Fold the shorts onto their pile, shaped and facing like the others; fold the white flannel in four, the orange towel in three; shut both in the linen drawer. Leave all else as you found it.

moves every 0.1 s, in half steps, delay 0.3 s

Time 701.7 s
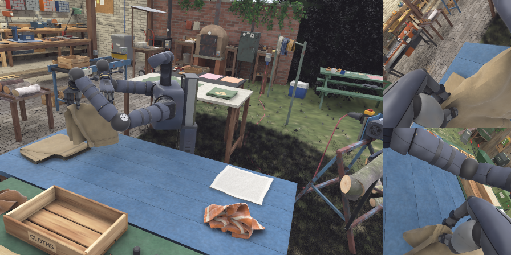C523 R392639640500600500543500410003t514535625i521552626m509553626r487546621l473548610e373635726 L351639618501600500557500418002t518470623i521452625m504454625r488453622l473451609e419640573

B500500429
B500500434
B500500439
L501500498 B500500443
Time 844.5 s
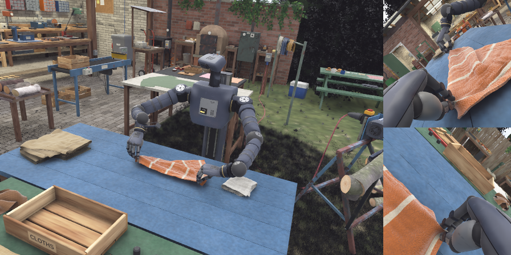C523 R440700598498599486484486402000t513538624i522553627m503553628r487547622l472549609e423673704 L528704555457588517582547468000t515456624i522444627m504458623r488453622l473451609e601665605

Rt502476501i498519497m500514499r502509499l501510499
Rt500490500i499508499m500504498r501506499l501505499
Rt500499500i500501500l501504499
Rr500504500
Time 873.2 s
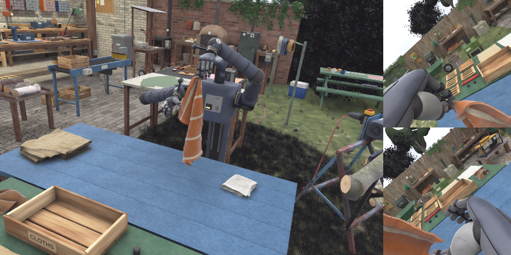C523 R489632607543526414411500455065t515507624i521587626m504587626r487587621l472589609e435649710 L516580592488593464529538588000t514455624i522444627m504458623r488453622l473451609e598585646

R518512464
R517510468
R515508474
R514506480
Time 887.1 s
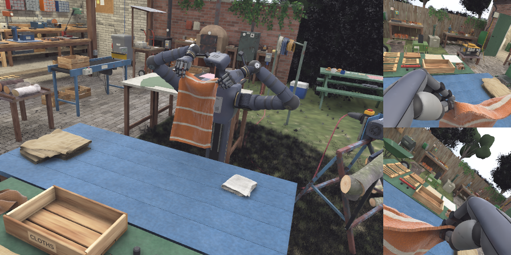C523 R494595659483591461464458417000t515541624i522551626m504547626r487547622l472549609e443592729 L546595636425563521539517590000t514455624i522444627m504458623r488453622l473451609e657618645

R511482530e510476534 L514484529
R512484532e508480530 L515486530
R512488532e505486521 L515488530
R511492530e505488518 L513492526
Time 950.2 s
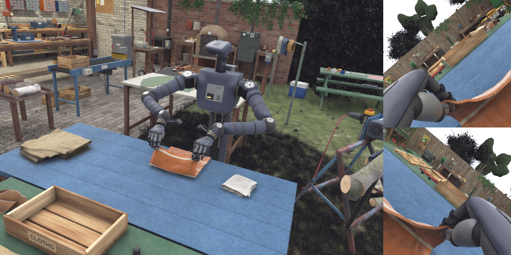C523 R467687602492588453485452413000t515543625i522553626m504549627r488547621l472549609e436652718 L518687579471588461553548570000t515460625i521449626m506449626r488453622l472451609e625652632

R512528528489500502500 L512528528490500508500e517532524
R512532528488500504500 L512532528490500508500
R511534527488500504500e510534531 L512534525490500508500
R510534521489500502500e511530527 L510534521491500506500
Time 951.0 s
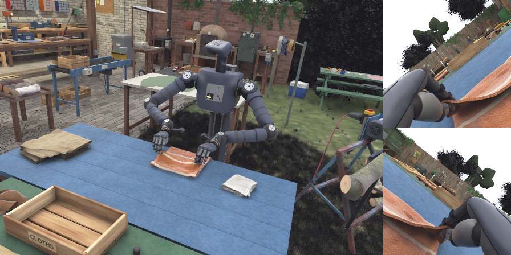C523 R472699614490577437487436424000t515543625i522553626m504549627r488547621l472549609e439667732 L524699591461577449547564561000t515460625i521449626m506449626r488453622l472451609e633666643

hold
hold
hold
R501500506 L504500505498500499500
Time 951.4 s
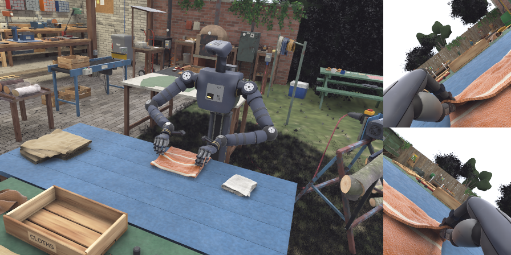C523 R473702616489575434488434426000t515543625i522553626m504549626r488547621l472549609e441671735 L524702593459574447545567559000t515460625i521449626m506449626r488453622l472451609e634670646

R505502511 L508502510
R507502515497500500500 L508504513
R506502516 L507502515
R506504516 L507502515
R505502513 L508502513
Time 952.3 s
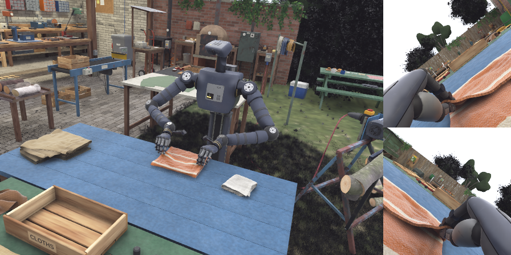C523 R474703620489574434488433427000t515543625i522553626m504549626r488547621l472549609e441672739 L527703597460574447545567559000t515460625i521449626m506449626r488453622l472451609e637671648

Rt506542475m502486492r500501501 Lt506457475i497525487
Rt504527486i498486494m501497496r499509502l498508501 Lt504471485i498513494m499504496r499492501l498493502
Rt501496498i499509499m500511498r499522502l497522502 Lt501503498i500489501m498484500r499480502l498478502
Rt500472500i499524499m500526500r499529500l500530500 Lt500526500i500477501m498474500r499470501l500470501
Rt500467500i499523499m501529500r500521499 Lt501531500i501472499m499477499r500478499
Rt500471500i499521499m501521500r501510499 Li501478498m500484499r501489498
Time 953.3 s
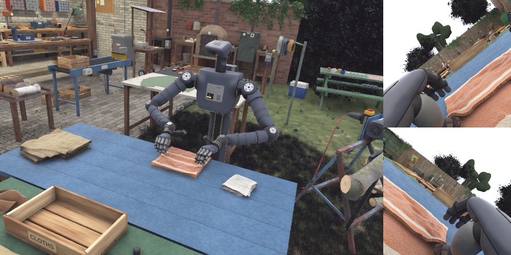C523 R475703620489574434488433427051t515513624i521579625m504579625r487576622l472580610e441672739 L527703598460574447545567559051t515487624i521420625m504422625r487424622l472420610e637671649

hold
hold
R500498500
L500498500
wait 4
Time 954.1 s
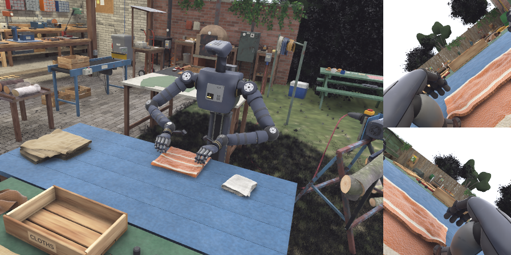C523 R475703620489574434488433427052t515513624i521581625m504580625r488581622l472582609e441672739 L527703598460574447545567559053t515487625i521419625m504420625r487419622l472417609e637671649

R500498500 L500498500
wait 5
L500498500
R500498500
hold
hold
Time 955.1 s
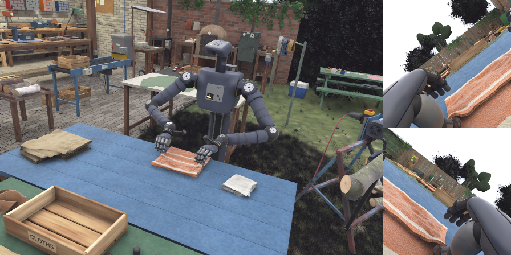C523 R475703620489574434488433427052t515513624i521581625m504580625r488581622l472582609e441672739 L527703598460574447545567559053t515487625i521419625m504420625r487419622l472417609e637671648

hold
R505500511 L505500511
R510498521 L510498521e512496504
R512498528 L512498525e515496503
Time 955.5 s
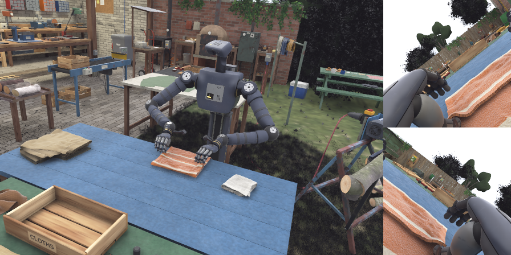C523 R475703620489574434488433427052t515513624i521581625m504580625r488581622l472582609e441672739 L527703598460574447545567559053t515487625i521419625m504420625r487419622l472417609e637671648

R511498527 L512498525
R512500525 L509500526
R510498524e495494511 L510498524
R510498524 L512498525
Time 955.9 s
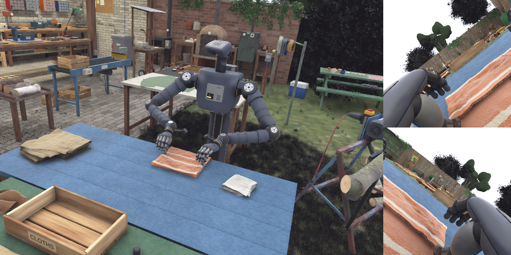C523 R476702625489574434488433427052t515513624i521581625m504580625r488581622l472582609e441672741 L529702602460574446545567559053t515487625i521419625m504420625r487419622l472417609e639671649

R511498522 L511498522
R509500516 L507500515
R501500506502502501500
R500500500
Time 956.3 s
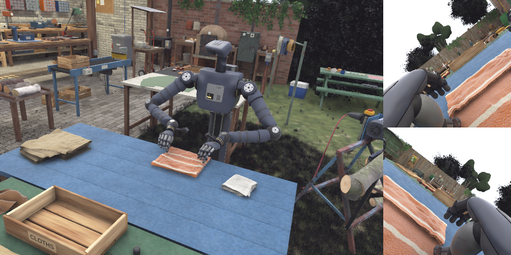C523 R478702629489574433488433427052t515513624i521581625m504580625r488581622l472582609e440672745 L531702606460574447545567559053t515487625i521419625m504420625r487419622l472417609e642671651

hold
R502500501t500496500i500504500m500504500r500505500l500505500 Lt500504500i500496501m500496500r500496500l500496500
R504498508t500488500i500512500m500513500r500513500l500511498 L503496509t500512500i500488501m500487500r500487500l501491499
R507494517t500484500i500516500m500516500r500516500l500513497 L507494517t500516500i500485500m500484500r500484500l501488498
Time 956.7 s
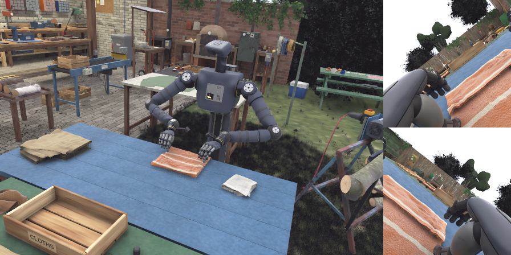C523 R479702631488574434488433427052t515513624i521581625m504580625r488581622l472582609e440672746 L532702608460574447545567559053t515487625i521419625m504420625r487419622l472417609e643671652

R511492527i500512500 L511492527
R514492532 L515492535
R517492539501498498500l500502499 L519492540502502501500i500498500l500497499e520494509
R519492543 L519492543e520494509
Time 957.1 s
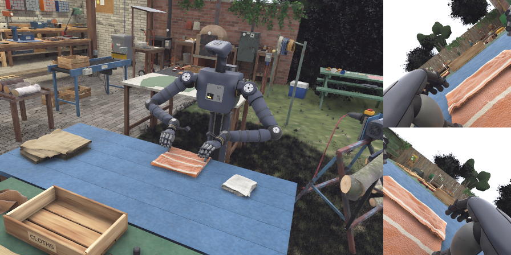C523 R480701634488574434488433427078t515501624i521594626m504594625r488594622l472594607e440672747 L533701611460574447545567559078t515499625i521407626m504406625r487406622l473406607e644671652

R520496545 L519496543e518498513
R521498544 L520498545e517502517
R521500546 L521498546e517502517
R523502548 L522502549e516504519
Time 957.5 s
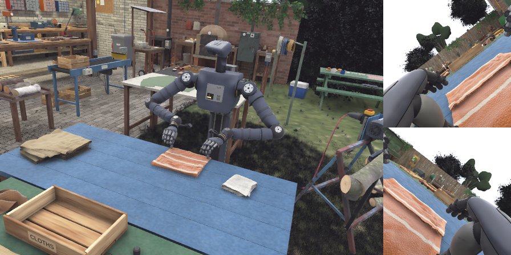C523 R484700642489575434488433426085t515496624i521597626m504597625r488597622l472597606e439671752 L537700619459574447545567559086t515504624i521403625m504403625r487403622l473404606e648670654

R522502549 L520504548e515504520
R520504545 L520504545e515504520
R517508539 L517508539e512504518
R514512532 L514514532e510506517
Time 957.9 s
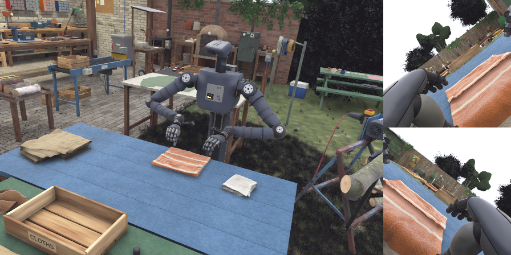C523 R489700652489575434488433426085t515496624i521597626m504597625r488597622l472597606e439671758 L541700630459574447545567559086t515504624i521403625m504403625r487403622l473403606e652671658

R512522525 L512522525e506506516
R509532518 L508530520e502508514
R506532512 L505532513e499510512
R503528509 L504528508e499508509
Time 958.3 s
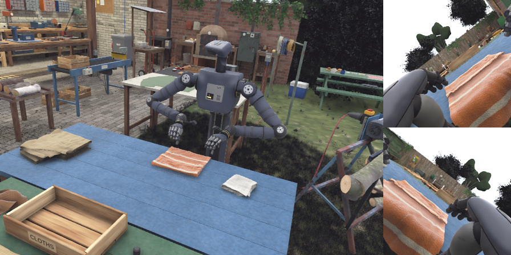C523 R492702661489575434488433426085t515496624i521597626m504597625r488597622l472597606e439671763 L544702638459574447545567559086t515504624i521403625m504403625r487403622l473403606e655672662

R502516504 L502516504
hold
hold
hold
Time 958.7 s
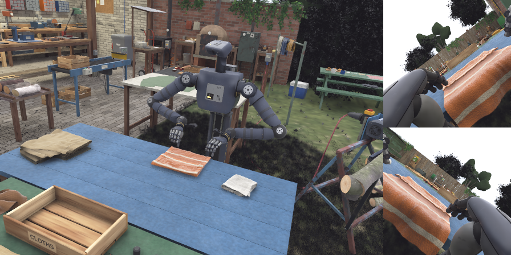C523 R493708663489575434488433426085t515496624i521597626m504597625r488597622l472597606e441673766 L546707640459574447545567559086t515504624i521403625m504403625r487403622l473403606e655674665

R496502495 L498500496
R492504490 L494504491
R490506486 L494506488
R491508484 L492508487
R491512484 L492512487
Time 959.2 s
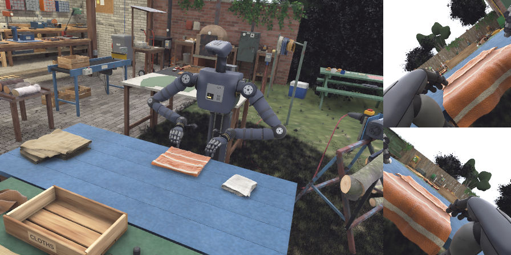C523 R493709662489575434488434426085t515496624i521597626m504597625r488597622l472597606e441673765 L545708640459574447545567559086t515504624i521403625m504403625r487403622l473403606e655674665

R491514484 L494516488
R494516488 L496518492
R496520492 L499520494
R498522496e503504492 L500520497
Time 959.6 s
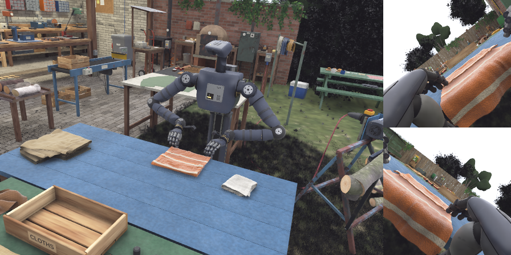C523 R491710660489575434488434426085t515496624i521597626m504597625r488597622l472597606e442674764 L544710637459574447546567559086t515504624i521403625m504403625r487403622l473403606e654675664

R500520497 L500520497
R500516497 L498518499
R500514497 L500514500
hold
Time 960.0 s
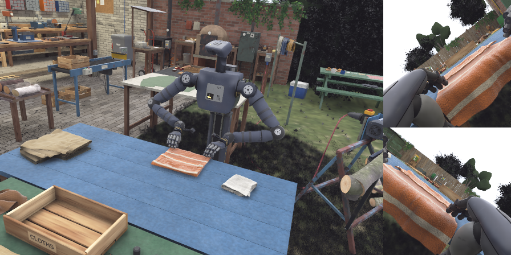C523 R490715658489575434488434426085t515496624i521597626m504597625r488597622l472597606e442675763 L543714636459574447545567559086t515504624i521403625m504403625r487403622l473403606e653676665

hold
L500500500
hold
hold
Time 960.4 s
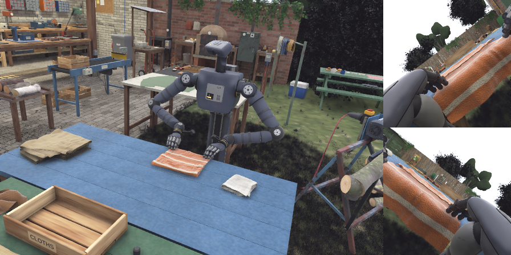C523 R490717657489575434488434426085t515496624i521597626m504597625r488597622l472597606e443676762 L543717636459574447545567559086t515504624i521403625m504403625r487403622l473403606e652677665

R500502500 L500502500
hold
L500504500
R502502501 L500504500
L500504500
R500502500
L500502500
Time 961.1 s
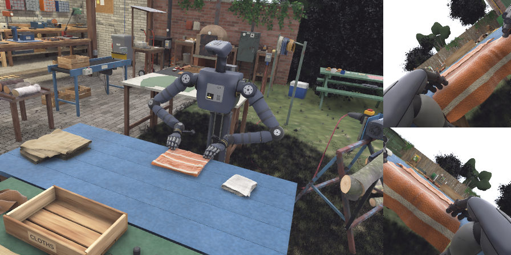C523 R490718657489575434488434426085t515496624i521597626m504597625r488597622l472597606e443676762 L543718636459574447545567559086t515504624i521403625m504403625r487403622l473403606e652677666

Li500501500
R500502500 L500502500
L500502500500500500500
Lm500501501
Li500502501
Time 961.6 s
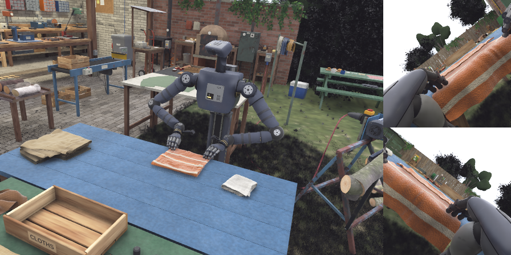C523 R490718657489575434488433426086t515496624i521597626m504597625r488597622l472597606e443676762 L543718636459574447545567559086t515504624i521402625m504402625r487403622l473403606e652677666

Rm499499500 L498502499
R498502496 L496502495i500503501m500502500
R496502495 L495502489
R496502492i500499500 L495502487m500503500
R496502492 L495502487
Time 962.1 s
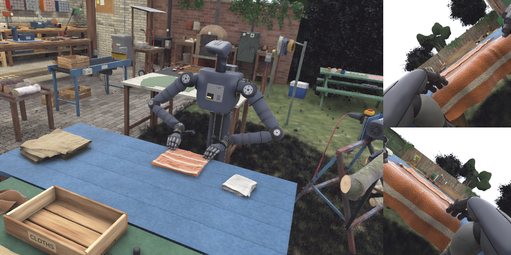C523 R490718657489575434488433426086t515496624i521597626m504597625r488597622l472597606e443676762 L543718636458574447545567559087t515504624i521402626m504402626r487403622l473403606e652677666

R496502492m500499501 L495504487
R496502492 L495504487i500502500
R497504491i501499500 L495504487
R497504491 L493502485
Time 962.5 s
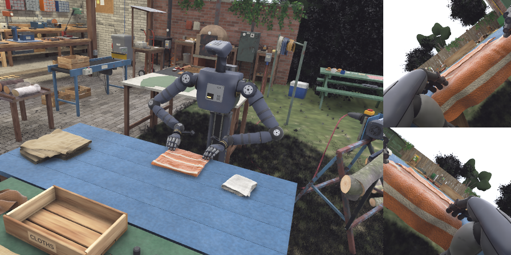C523 R490718656489574434488433427086t515496624i521597625m504597625r488597622l472597606e443676762 L542718634458574447545568558085t515504624i521403626m504404625r487403622l473403606e651677665

R497502491 L494502484m501501500
R496502492i500498500 L494504484
R496504492m500498500 L493504485
R496504492 L495502487
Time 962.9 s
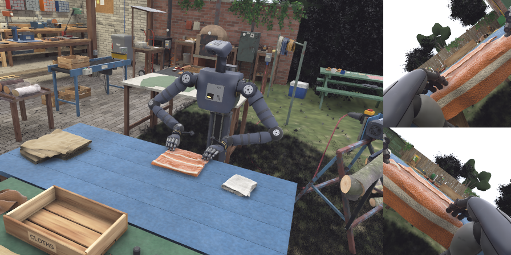C523 R489718654489574434488433427086t515496624i521597625m504598626r488597622l472597606e443677761 L541718631458574447545568558085t515504624i521404625m504404625r487403622l473403606e650677664

R497504491 L495504487m499500500
R497504491 L495504487
hold
hold
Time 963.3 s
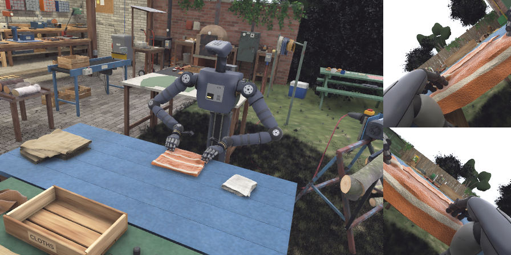C523 R488718653489574434488433427085t515496624i521596625m504597625r488597622l472597606e443677760 L540718629458574447545568558085t515504624i521404625m505404625r487403622l473403606e649677663

Ri500499501 L500502497
hold
Li499501500
hold
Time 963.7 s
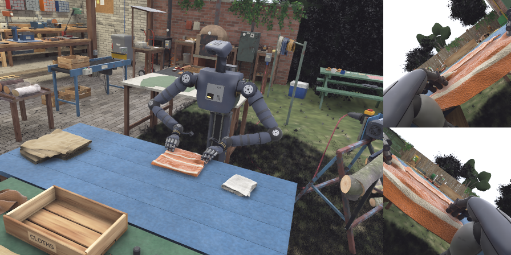C523 R488718652489574434488433427085t515496624i521597625m504597625r488597622l472597606e444677759 L539718627458574447545567558085t515504624i521403625m504403625r487403622l473403606e649677663

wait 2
R498504499 L502504501
R498504496i499499500 L504504505
L504502508
R498504496 L503502509i501502501
R498504496 L503504509m500502501
R498504496 L503502509
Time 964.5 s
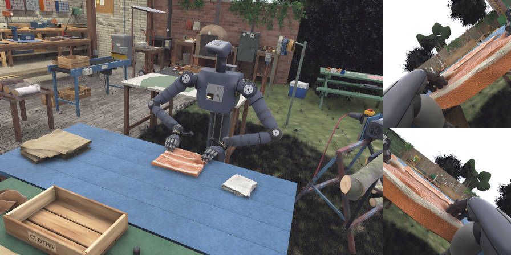C523 R488718651489574434488433427085t515496624i521597626m504597625r488597622l472597606e444677759 L540718628458574447545567558086t515504624i520402625m504402625r487403622l473403606e649677663

R498504496i500498500 L503502509i500503501
R498506496 L503504509i500504500m500503500
Ri501498500 L503504507
Lm500504500
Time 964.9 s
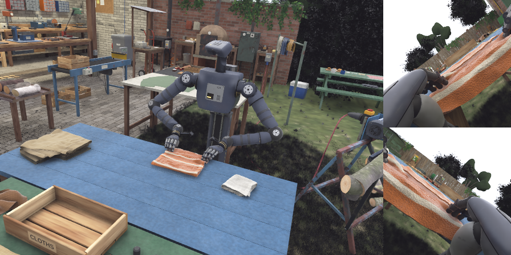C523 R487718651489574434488433427086t515496624i520597625m504597625r488597622l472597606e444677759 L541718630458574447545567559087t515504624i521402626m504402626r487403622l473403606e650678664

hold
Rm500498499
Rm500498500
R500504500t500507500i500493500m500494500r500495500l501486503 L500502500t500495500i500508501m500506500r500505500l500504502
R500498500500500500500 L500498500500498500500i500507501m500505500
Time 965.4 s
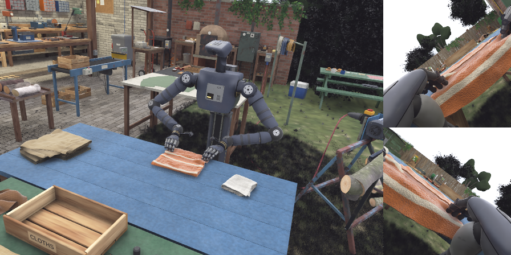C523 R487718650489574434488433427086t515496624i521597625m504597625r488597622l472597606e444677759 L541718631458574447545568558086t515504624i521403625m504402626r487403622l473403606e650678665

R502494501497500500500t500506500r500495500l500488502 L498494499497498500500l500504502
R502494504494500501500t500506500i500492500m500494500r500495500l500492501 L498496499495500504500t500496500i500505500m500505500r500505500l500504501
R504496505490500500500t500506500i500493500m500495500r500495500l500493500 L497496498493500507500t500496500i500504500m500505500r500505500l500504501
R502498504489500502500t500506500i500493500m500495500r500495500l500494500 L496496495491500506500t500496500i500504500m500505500r500505500l500505501
R502498504489500502500t500505500i500493500m500495500r500495500l500495500 L496496495491500506500t500496500i500505500m500505500r500505500l499502500
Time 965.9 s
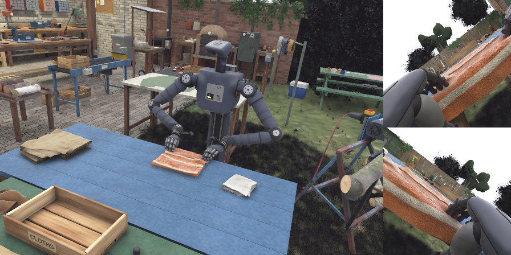C523 R487718650489573433488432428075t515503624i521592625m504593625r488593622l473584609e444677759 L541718631459573446544568558078t515499625i521407626m504406625r487407622l473407608e650678665

R503496502489500502500t500505500i500493500m500495500r500495500l500494500 L498496496490500508500t500496500m500505500r500505500l499500499
R503494502489500502500t500505500i500494500m500495500r500495500l500494500 L498494496490500508500t500496500i500504500m500505500r500505500l499497498
R500494503489500502500t500505500i500495500m500495500r500495500l500495500 L497494498493500507500t500496500i500505500m500505500r500505500l499497498
R500494503t500504500i500495500m500495500r500495500l500495500 L498494499t500496500i500505500m500505500r500505500l499496498
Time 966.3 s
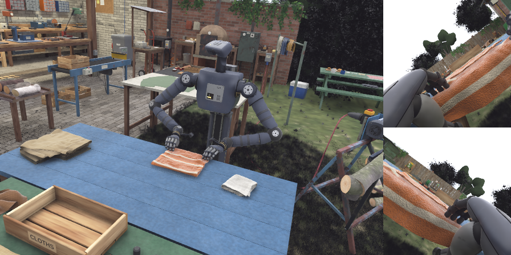C523 R488717651488568428489427433061t515509624i521584625m504587625r488587622l472576609e445678761 L540717630455568442541574554068t515495625i521412626m504412625r487413622l474417611e649679666

R502494504497500500500t500504500i500496500m500495500r500495500l500495500 L502494501499500502500t500496500i500505500m500505500r500505500l499492498
R502492504t500504500i500496500m500495500r500495500l500495500 L503492502t500496500i500505500m500505500r500505500
R502492504t500499500i500496500m500495500r500495500l500495500 L502492504t500496500i500505500m500505500r500505500
R500492503m500495500r500495500l500495500 L500494503t500496500i500505500m500505500r500505500
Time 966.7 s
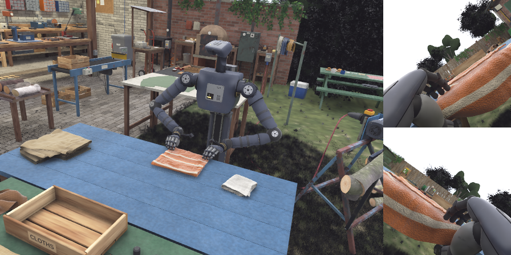C523 R488715652487562423490422438049t515515624i521577625m504581625r488580622l472570609e446679762 L540715629452562438538578550057t515490625i521418625m504418626r487419622l474418611e649680667

R500492503i500497500m500495500r500495500l500495500 L502494504t500496500i500505500m500505500r500505500
R502494504t500501500i500497500m500495500r500495500l500495500 L502494504t500496500i500505500m500505500r500505500
R502494504i500497500m500495500r500495500l501495500 L502494504t500496500i500506500m500505500r500505500
R502496504i500497500m500495500r500495500l501495500 L502494504t500496500i500505500m500505500r500505500
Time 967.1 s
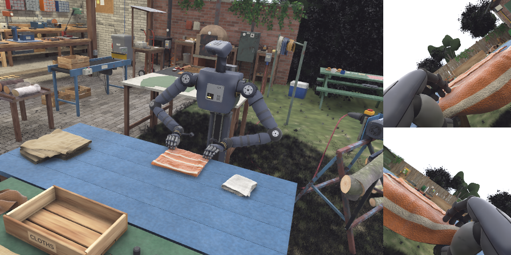C523 R488714652487562423490422439045t515513624i521572625m504574625r488574622l472562609e446679762 L540714630452562438538578550046t515485625i521425626m504425626r487426622l472410609e650679667

R502496504i500497500m500495500r500495500l500495500 L502494504t500496500i500506500m500505500r500505500
R503494507i500497500m500495500r500495500l500495500 L502494504t500495500i500506500m500506500r500505500
R501494506i500497500m500495500r500495500l500495500 L504494505t500495500i500506500m500506500r500505500
R502494504i500497500m500495500r500495500l500495500 L504494505t500495500i500506500m500506500r500505500
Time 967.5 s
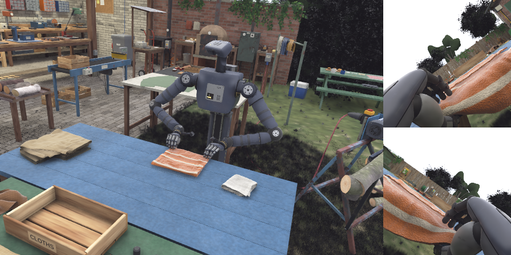C523 R489713653487562423490422439040t515514624i521569625m504569625r488568622l473557609e445678763 L540712631452562438538578550036t515481625i521431626m504430626r487432622l472410609e650679667

R503494502i500497500m500495500r500495500 L500496503t500495500i500506500m500506500r500505500
R502496501503500500500i500497500m500495500r500495500 L499496502501500498500t500495500i500506500m500506500r500505500
R500496503i500497500m500495500r500495500 L500494503t500495500i500506500m500506500r500506500
R500494503i500497500m500495500r500495500 L500494503501500498500t499495500i500506500m500506500r500506500
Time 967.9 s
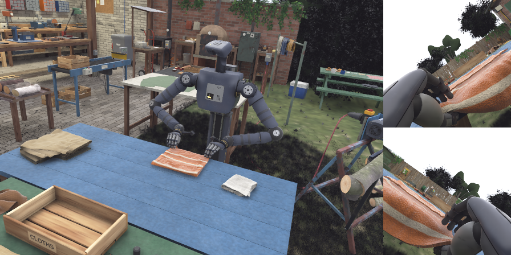C523 R489711654487562423490422439034t515515624i521565625m504562625r488561622l472550609e445678763 L541711632452562438538578550022t515475625i521438626m504438626r488438622l472410609e651679667

R500496503503500500500i500497500m500495500r500495500 L500496503t499495500i500506500m500506500r500506500
R502496501i500497500m500495500r500495500 L500496503501500498500t500495499i500507499m500506499r500506500
R502496501503500500500i500497500m500495500r500495500 L500496503503500500500t500494499i500507498m500506499r500506500
R502496501i500497500m500495500r500495500 L500496503503500500500m500506499r500506500
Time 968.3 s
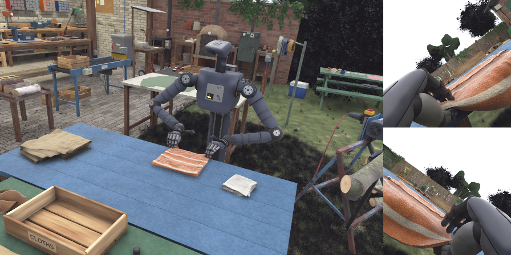C523 R489710655487563423490422438029t515515624i521562625m504556625r488556622l472549609e445677764 L541710632453563438538577550011t515470625i521445626m504445626r488444622l472410609e651678667

Ri500496500m500495500r500495500 Lt500497500
Rm500496500 Lt502482494i499510496m501505497
R499500502i500496500 Lt504467485i497519492m501509494l500501500
Ri500496500 Lt506457476i497525487m501512492l500502501
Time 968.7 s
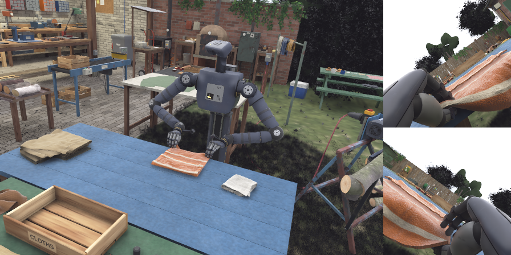C523 R490710655488565425489424436025t515515624i521558625m504550625r488550622l472549609e444677764 L541709633453564439539576551003t515468625i521449626m504450626r488451622l472410609e652678667

Ri500496500
Ri500496500 Li496524487m501513493l500502501
Ri500496500
Ri500496500 Ll501500500
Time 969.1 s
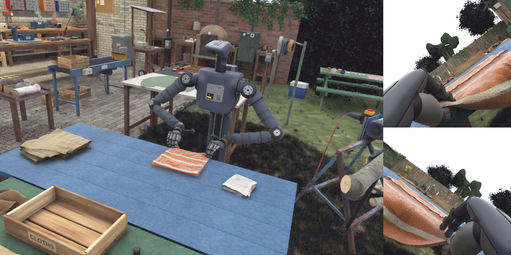C523 R490709655488565425489424436021t515515624i521554625m504547626r488547622l472549609e444677764 L541709633453565439539576551000t515466624i522451625m504451625r488454622l472411609e652678667

Rt500510500i500499500 Lt506459477
Rt502528495i499492496m500495497
R502500501t503542487i498484492m501491494 Lt504466483i497519491m500508495r499495501
R506500502t505544480i498478488m501489493 Lt501491496i500496500m499488500r498479503l500499500
